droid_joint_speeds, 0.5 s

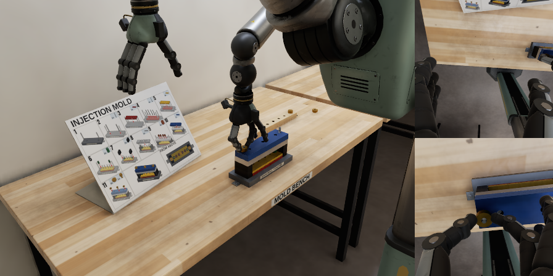R joints 98 -3 -117 100 -62 3 -77, 408 60 129, -1 -1 -100, -2 -100 1, 18, tips 0 -19 145, 23 83 143, 0 17 146, -23 83 143. L joints -16 136 23 119 -65 38 -126, 438 351 413, 0 0 -100, 0 -100 0, 126, tips 0 76 145, 23 -74 147, 0 -74 147, -23 -74 147. Torso joints 877. Base. Camera -246 810 655, 66 -60 -45, -69 -73 -4

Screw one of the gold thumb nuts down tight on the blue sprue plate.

[-0.24, 0.11, 0.26, -0.03, -0.29, -0.19, 1.97, 0.97, 0.000, 0.000, 0.000, 0.000, -0.006, 0.002, 0.000, 0.000, 0.000, 0.000, -0.003, 0.001, -0.01, -0.01, 0.00, 0.01, 0.01, -0.01, 0.01, 0.00, 0.000, 0.000, 0.000, 0.000, 0.000, 0.000, 0.000, 0.000, 0.000, 0.000, 0.000, 0.000, 0.005, 0.000, 0.000, 0.000]
